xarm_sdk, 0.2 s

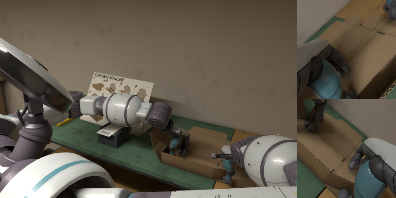R 749 -328 866, 15 8 -98, 89 42 17, 33, tips 24 21 137, 24 95 139, 8 54 93. L 752 -109 863, 0 -1 -100, -99 16 0, 49, tips 21 -23 153, 30 -93 154, 6 -93 154. Base. Camera -108 -527 1470, 77 53 -34, 58 -82 3
right.set_servo_cartesian([749.1, -328.0, 866.3, 170.1, -0.3, 115.3])
right.set_gripper_position(236)
right.move_thumb(23.7, 20.9, 137.4)
right.move_index(23.7, 94.5, 138.7)
right.move_middle(8.3, 54.1, 92.7)
left.set_servo_cartesian([752.5, -109.4, 863.0, -180.0, -0.4, -99.4])
left.set_gripper_position(352)
left.move_thumb(21.1, -23.1, 153.1)
left.move_index(30.4, -92.8, 154.5)
left.move_middle(5.8, -92.7, 154.4)
base.move(0.0, 0.0, 0.0)

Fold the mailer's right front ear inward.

right.set_servo_cartesian([768.2, -309.8, 864.7, 172.4, -0.6, 124.1])
right.move_thumb(23.4, 20.9, 137.8)
right.move_index(23.4, 94.4, 138.7)
right.move_middle(8.2, 54.1, 93.4)
left.set_servo_cartesian([752.4, -108.7, 845.0, -179.8, 0.0, -99.4])
left.set_gripper_position(366)
left.move_thumb(21.9, -20.8, 153.7)
left.move_index(30.4, -93.0, 154.7)
left.move_middle(6.1, -93.0, 154.7)
base.move(-0.2, 0.1, 0.0)
